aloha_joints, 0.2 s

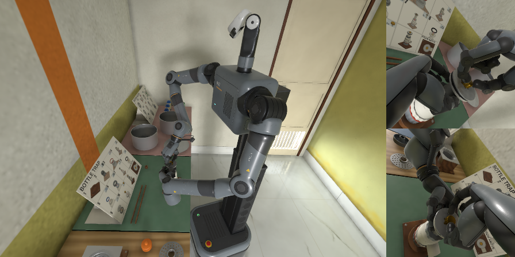R joints 54 61 -112 125 -10 -48 96, 371 -71 208, -1 1 -100, 86 51 -1, 7, tips 15 28 108, 25 59 109, 6 45 64, -14 42 57. L joints 12 19 -41 74 109 -54 -9, 370 -74 164, -63 -76 -17, -78 60 20, 11, tips 16 -27 123, 25 -64 125, 6 -45 63, -14 -43 57. Torso joints 877. Base. Camera 501 663 930, -28 -79 -54, -95 30 4
[0.217, 0.338, -0.715, 1.290, 1.902, -0.946, -0.155, 0.12, 0.016, -0.027, 0.123, 0.025, -0.064, 0.125, 0.006, -0.045, 0.063, -0.014, -0.043, 0.057, 0.939, 1.057, -1.953, 2.174, -0.172, -0.838, 1.684, 0.07, 0.015, 0.028, 0.108, 0.025, 0.059, 0.109, 0.006, 0.045, 0.064, -0.014, 0.042, 0.057, 0.877, 0.000, 0.000, 0.000]

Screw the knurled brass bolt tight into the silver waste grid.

[0.218, 0.336, -0.714, 1.285, 1.903, -0.947, -0.159, 0.00, 0.021, -0.054, 0.113, 0.023, -0.037, 0.113, 0.006, -0.044, 0.064, -0.014, -0.043, 0.057, 0.908, 1.023, -1.938, 2.179, -0.171, -0.967, 1.782, 0.00, 0.021, 0.043, 0.100, 0.024, 0.042, 0.098, 0.006, 0.045, 0.064, -0.013, 0.042, 0.056, 0.877, 0.000, 0.000, 0.000]
